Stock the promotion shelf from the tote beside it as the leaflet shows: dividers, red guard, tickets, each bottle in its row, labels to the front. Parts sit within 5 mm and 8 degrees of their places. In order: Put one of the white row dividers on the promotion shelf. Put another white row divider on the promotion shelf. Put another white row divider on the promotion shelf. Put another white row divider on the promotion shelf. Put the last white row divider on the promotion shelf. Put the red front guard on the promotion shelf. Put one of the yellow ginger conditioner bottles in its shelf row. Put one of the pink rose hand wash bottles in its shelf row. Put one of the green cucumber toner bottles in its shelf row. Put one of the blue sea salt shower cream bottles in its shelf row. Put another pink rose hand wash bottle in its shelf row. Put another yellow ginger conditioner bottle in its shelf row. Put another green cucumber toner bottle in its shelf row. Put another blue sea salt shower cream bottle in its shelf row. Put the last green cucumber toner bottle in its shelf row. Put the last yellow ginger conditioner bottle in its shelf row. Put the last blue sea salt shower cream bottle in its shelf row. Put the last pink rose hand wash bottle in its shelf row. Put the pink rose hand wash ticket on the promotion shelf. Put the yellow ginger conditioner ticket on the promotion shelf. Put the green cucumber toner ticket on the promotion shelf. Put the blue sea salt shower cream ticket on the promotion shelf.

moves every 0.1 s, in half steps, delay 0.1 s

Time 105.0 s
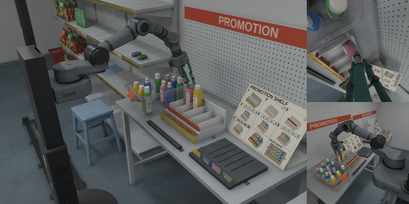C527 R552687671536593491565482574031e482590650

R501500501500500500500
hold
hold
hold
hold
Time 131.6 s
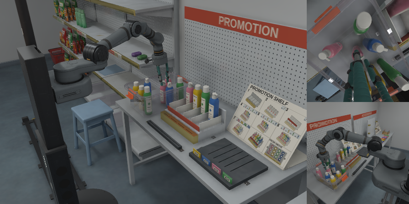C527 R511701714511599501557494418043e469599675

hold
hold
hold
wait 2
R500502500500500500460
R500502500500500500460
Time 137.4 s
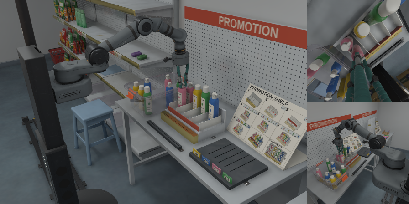C527 R538685664504600499550497413027e486588642

R503510503
R503508503501502499500
R501508501
R501510499
R501510499
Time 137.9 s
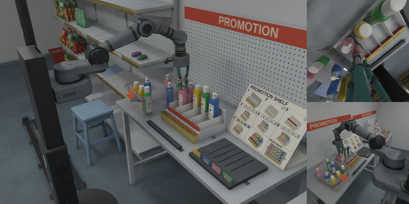C527 R539688664504600499549497413027e487590643

R500510500
hold
R500498500
hold
hold
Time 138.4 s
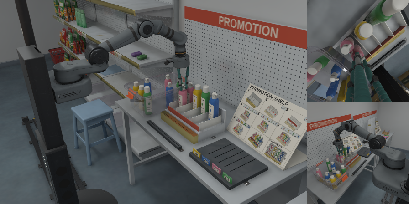C527 R539689664504600499549497413027e487591643

hold
hold
hold
R500500500500500500515
hold
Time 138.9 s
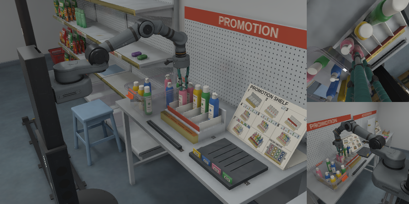C527 R539689664504600499549497413028e487591643

R499500499
hold
R500500500
R500486500
R499466501
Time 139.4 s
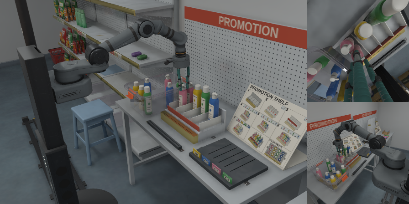C527 R539688664504600499549497413042e487590643

R482450507499500501500
R459446519499502501508
R431466533499506504500
R410496543496510507512
R399514546493514510500
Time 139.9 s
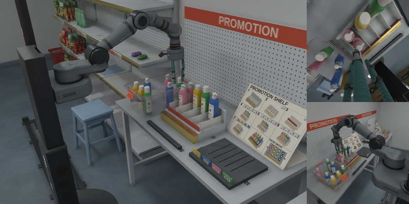C527 R526678670502600498545497411055e478578646

R399518546492518511500
R399516546490520513500
R397516545490520513500
R396518546490520513500
R399516546492520511500
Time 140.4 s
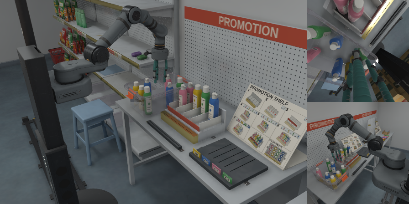C527 R498683683491599490529493404055e469576659

R402516544492516511500
R413514538493512507500
R431510531496508504500
R454506522
R475504512500502503500
